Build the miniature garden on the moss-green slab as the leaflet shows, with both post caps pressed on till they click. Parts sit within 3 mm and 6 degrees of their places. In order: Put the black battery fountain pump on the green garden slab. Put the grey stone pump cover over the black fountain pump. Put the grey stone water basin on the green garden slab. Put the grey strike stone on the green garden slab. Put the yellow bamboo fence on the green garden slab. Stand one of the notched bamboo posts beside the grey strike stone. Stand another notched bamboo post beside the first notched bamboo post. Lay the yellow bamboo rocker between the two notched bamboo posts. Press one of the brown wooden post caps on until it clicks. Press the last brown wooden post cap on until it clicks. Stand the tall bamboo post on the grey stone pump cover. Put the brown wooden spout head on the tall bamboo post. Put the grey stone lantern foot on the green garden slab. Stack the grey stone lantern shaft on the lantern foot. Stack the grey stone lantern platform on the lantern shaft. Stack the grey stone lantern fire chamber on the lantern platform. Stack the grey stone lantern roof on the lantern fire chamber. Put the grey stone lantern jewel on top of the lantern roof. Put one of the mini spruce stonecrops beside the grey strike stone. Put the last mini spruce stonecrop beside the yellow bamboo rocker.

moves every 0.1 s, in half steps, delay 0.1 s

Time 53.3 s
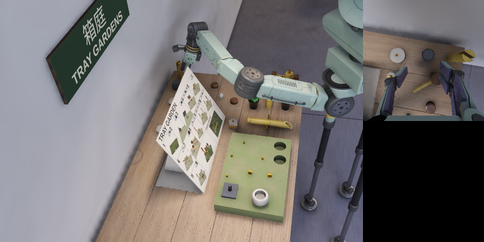C544 R475789624468595503510500599073e541746546

R469522509
R484512500
hold
hold
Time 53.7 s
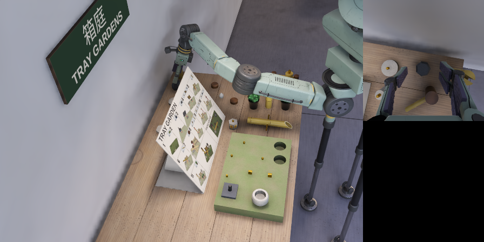C544 R467794628466594503510500600073e540749554

hold
hold
hold
R499514498501500502488
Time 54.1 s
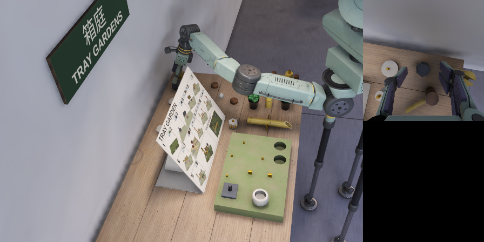C544 R466794628465594503510500599073e540749553

R498530497
R498548497500498500500
R499554498
R500546500
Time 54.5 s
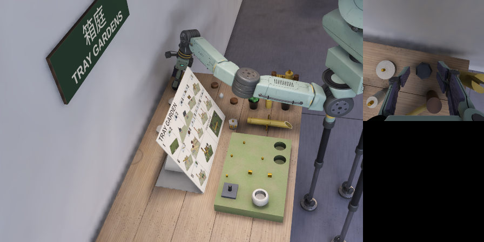C544 R466801627465594503509500600061e539752552

R500528500500500500460
R500512500500500500460
R502506499500500500460
R500502500500500500460
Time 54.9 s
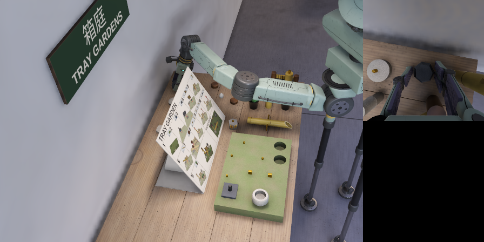C544 R466807627465594503509500600047e539755551

R499502498500500500490
R500502500500500500490
R500504500500500500490
hold
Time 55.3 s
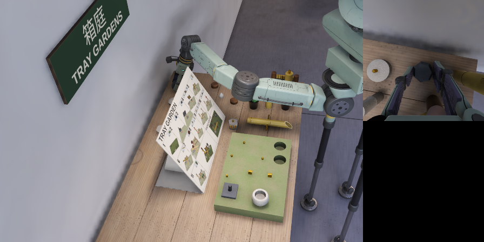C544 R466807627464593503509500600045e539755551

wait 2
R500486497
R505468493
R527452476
R552442456
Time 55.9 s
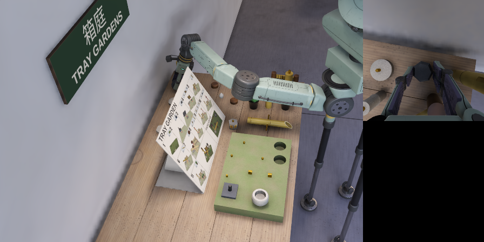C544 R466804627465594503509500600044e539753550

R572450436
R584462426e521470397
R592468420500498497500
R594470419499498496500e531490400
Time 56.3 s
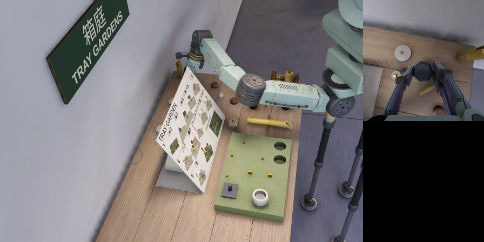C544 R481793614463593504509500600044e542745531

R594472419e530504405
R591474418499498498500e536502410
R591474418
R595478417
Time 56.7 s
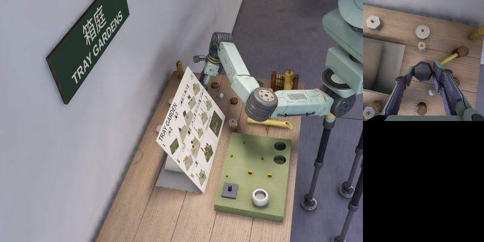C544 R501787596464593503508500600044e549744509

R594484416
R587492414498498497500
R576498402e570520412
R564504394500498497500e588522408
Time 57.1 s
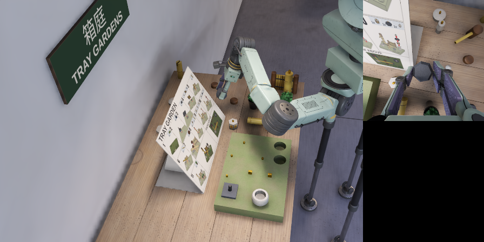C544 R520784577464593503507500600044e563743489

R554506384e605524407
R547506385499498498500e607538416
R544506384
R541506384
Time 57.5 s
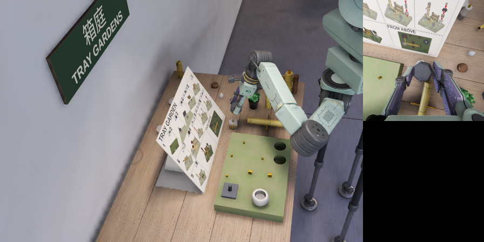C544 R532785553464593503506500600044e584750468

R543504380
R544504381499498498500e626554460
R543506383e637536474
R541508381e647524486
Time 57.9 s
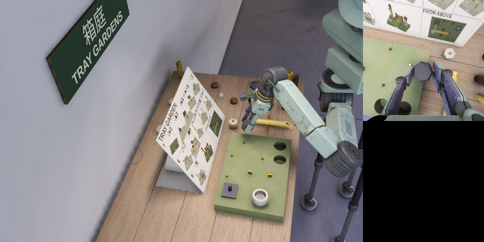C544 R541786527465593502506500600044e610762456

R540512389e627536497
R535518402500498500500
R522524434
R513526462
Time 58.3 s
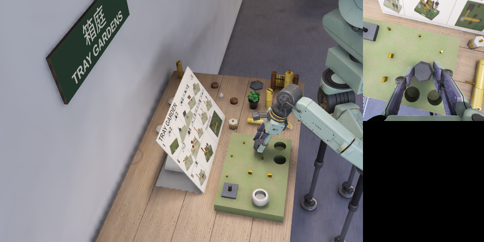C544 R549789503465593502505500600044e637771455

R506516485
hold
hold
hold
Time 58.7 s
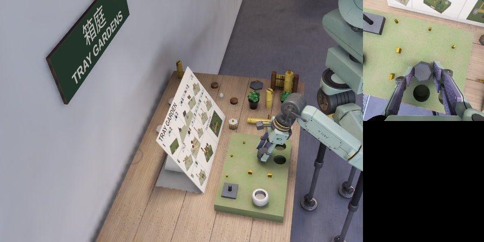C544 R551793498465594502505500600044e642776455

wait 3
R500500500
R498502501
R498504501
R498508501
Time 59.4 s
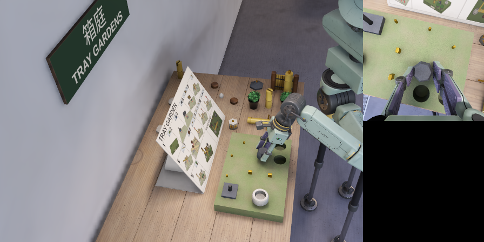C544 R551793498465594502505500600044e642776455

R500510500
R500510500
R501510502
R501510502
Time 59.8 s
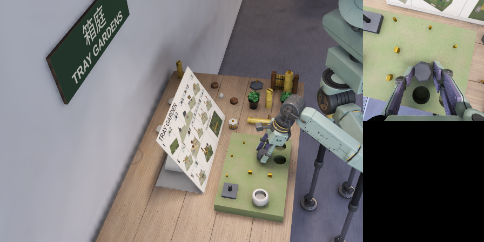C544 R551795498465594501504500600044e642777455

R500508500
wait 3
R500500500500500500500
hold
hold
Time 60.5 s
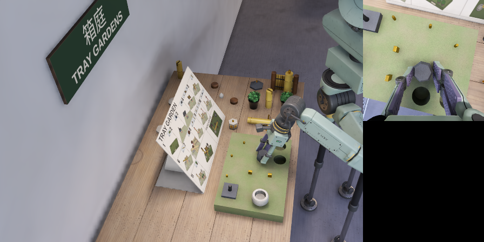C544 R551796498465594501505501600044e643778455

hold
R500502500500500500513
hold
R498502501
hold
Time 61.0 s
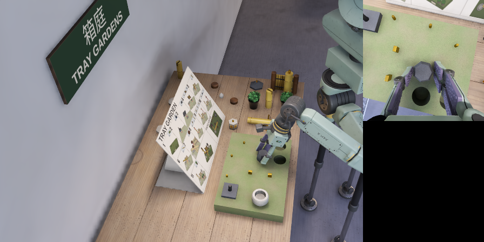C544 R551796498465594501505501600052e643778455

hold
hold
R500492500
R500478500
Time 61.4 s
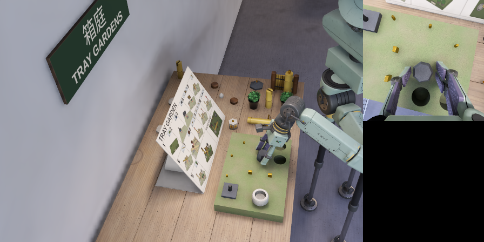C544 R551796498465594501505501600057e642778455

R500462503502502499500
R502444509
R504440528500502497493e484436500
R508452565499502496500e473422501
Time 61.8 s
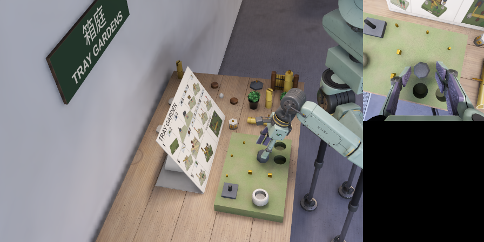C544 R551787500465594502506500600057e640772455

R510468597498504494500
R512482613499508493500
R514490621503510490500
R514492621501510489500
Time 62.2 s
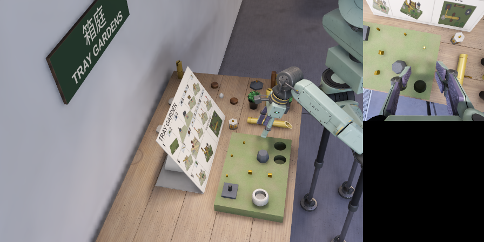C544 R554780522470595502510501600056e630755456

R514494621500510487500
R515494623500510487500e394428543
R514494621501510489500e370456551
R513494620501510489500e350480562
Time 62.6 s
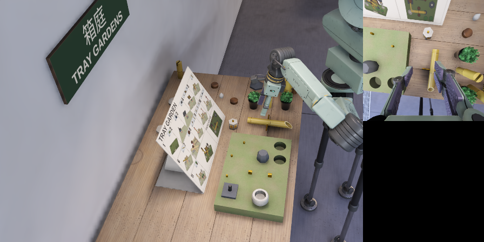C544 R558778548479598503517501599050e609737464

R514494621500512487500e344488579
R518494620499512488500e350494595
R527494619499510488500e365500606
R539494614499510488500e391494614
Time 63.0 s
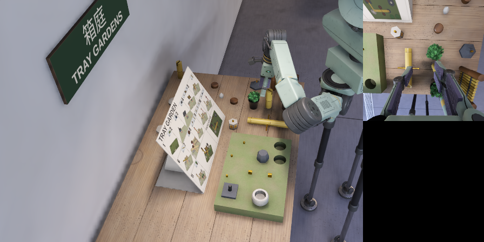C544 R562777575488599502525501597050e576733482

R555492609499510488500e406498620
R574492594498508491500e426498616
R586496580499508493500e440502611
R589502568499508493500e447512610
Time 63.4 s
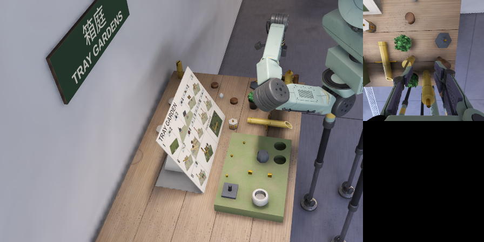C544 R576775597496600500531501595050e556732508

R576512552499506493500e464510590
R550520532e482506555
R525520513
R509512505
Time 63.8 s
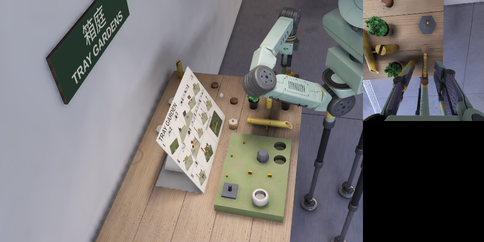C544 R590778607499600499535501594050e548732528

R501504502
R500500500500502497500
hold
hold
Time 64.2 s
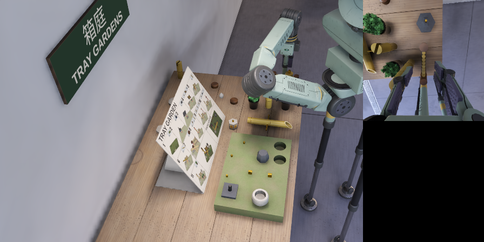C544 R591779607500600500535500594050e548733529

R500520500500500500477
R500540500
R500560500e476546511
R500570500e468564515
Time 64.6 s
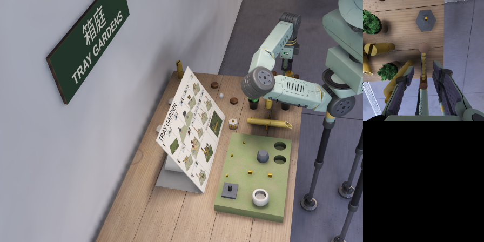C544 R591785607500600499535500594039e547734529

R500560500e479546509
R500536500501500502472
R503516500
R500508500
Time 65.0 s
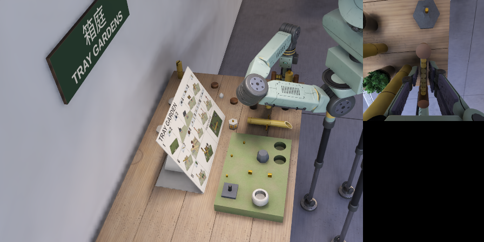C544 R591796607500600500535500594021e543744531

hold
hold
R500484500
R500462500
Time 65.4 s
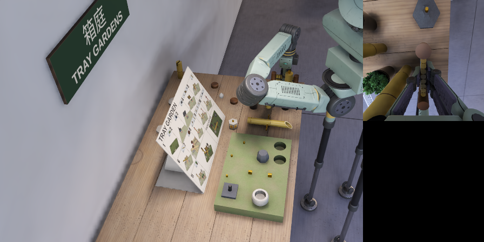C544 R591796607500600500535500594010e543744531

R500432500
R499406498e514466502
R498388494e517462502
R499384488e520460500
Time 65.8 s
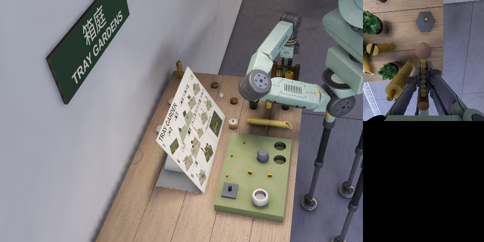C544 R591780607500600500535500594010e545738530

R496380475e523460490
R492388463e521468481
R487406451
R486426440
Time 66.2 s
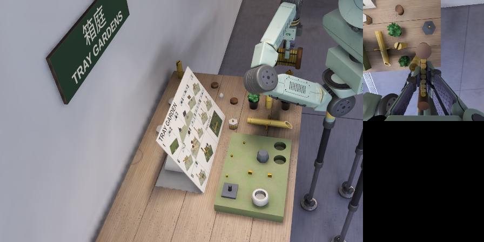C544 R589754600500600501535499593010e549730528

R483460427
R479492415e524514410
R466516402e546518375
R456524395497504500500e568520360
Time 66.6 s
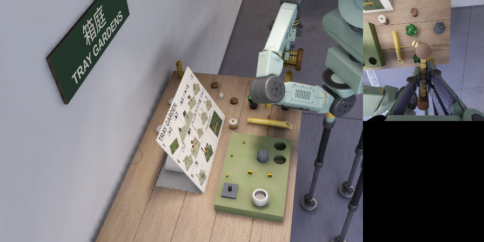C544 R585748584500600501536499593010e553731514

R443526395499514498500e583524363
R437524400500526500500e593522382
R431524402498536501500e595520400
R428526402498544501500e594518419
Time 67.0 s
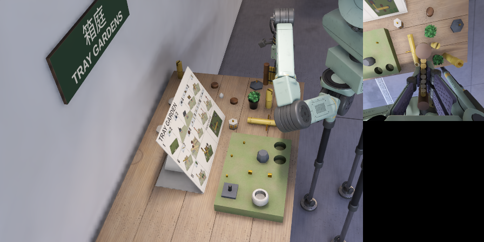C544 R571754561501600501548499588010e570736485

R427526404498548501500e583518437
R426524403498552501500e573518450
R427524404500556503500e562518462
R426526406500558503500e552516469
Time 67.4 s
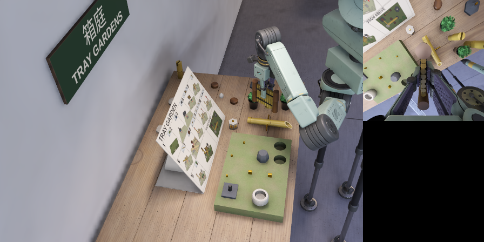C544 R556759540501600501577499564010e588741470

R425526404498560501500e538516478
R427524404498558501500e529510485
R427526404500556503500e537490492
R426526406500554503500e540468499
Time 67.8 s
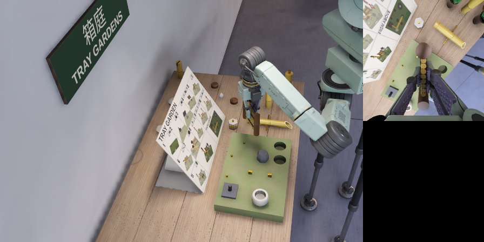C544 R539765519501600501597498525010e597745464

R426530406498552504500e524472504
R429536406497548502500e500498500
R437550417497540502500e494506499
R449558435498532501500e492516496
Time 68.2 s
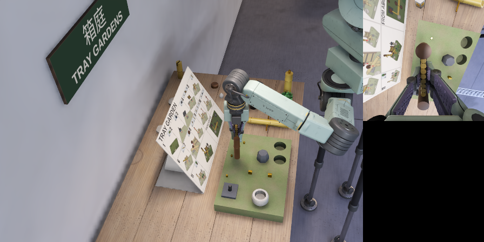C544 R524772499501600501599499488010e601741464

R468552459498522501500e492522493
R483540485500512503500
R493524498498506501500
hold
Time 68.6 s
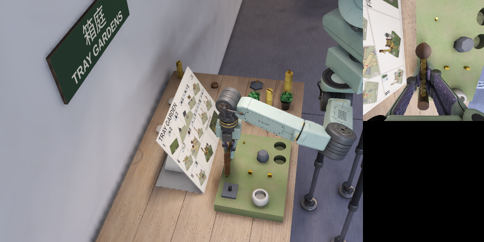C544 R518782492500600501597500474010e600745463

hold
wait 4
R499500498
R499504498500502500500
R497508500
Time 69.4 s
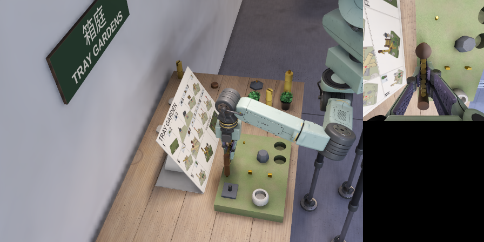C544 R518783492500600500596500474010e600746463

R497510500
R500510500
R500510500
R500510500
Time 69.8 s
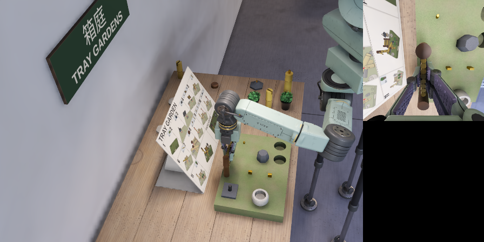C544 R517785492500600500596500473010e600747463

R500510500
R500508500
hold
hold
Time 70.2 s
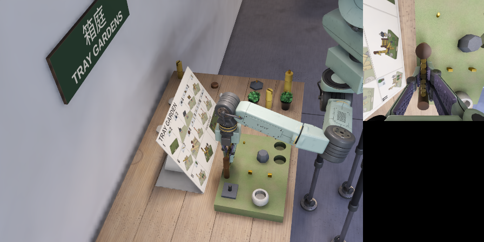C544 R517787492500600500596500473010e600748462

hold
R500502500500500500513
hold
hold
hold
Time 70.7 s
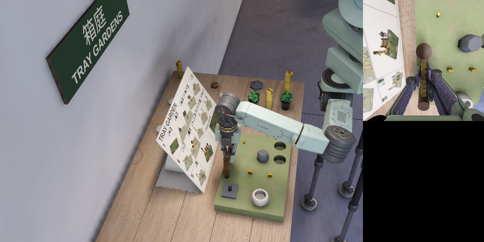C544 R517787492500600500596500473016e600748462

hold
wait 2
R500498500
R500490500
R500476500
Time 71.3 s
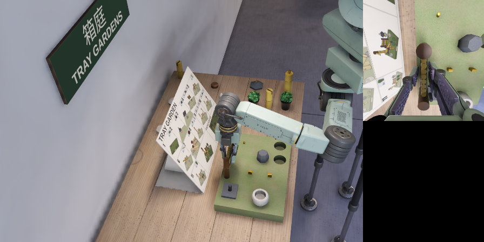C544 R518787492500600500596500473023e600748462

R500452500
R501426502
R499420518500496500532
R496430547503490500500
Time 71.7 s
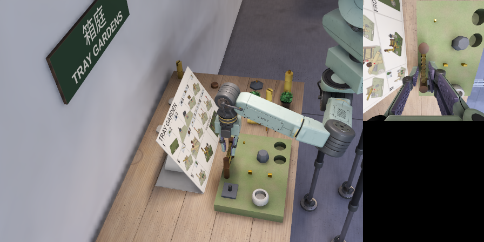C544 R518774492500600500596500473023e599743464

R495450578504486499500
R493468602504482499500
R491482619504480499500
R491490621507478499500
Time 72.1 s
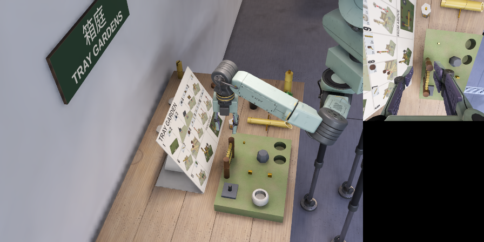C544 R517764511500600503599500485052e593735470

R493494620507474499500
R493494620507472499500e450492534
R492494623510472500500e446500535
R491496621511472501500e442512536
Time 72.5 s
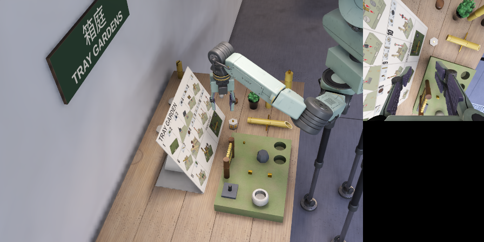C544 R515762538500600508600500504055e583730478

R490496620510468503500e441508541
R486496618510468503500e437512547
R479498618510468503500e435514553
R470504620511468504500e430520563
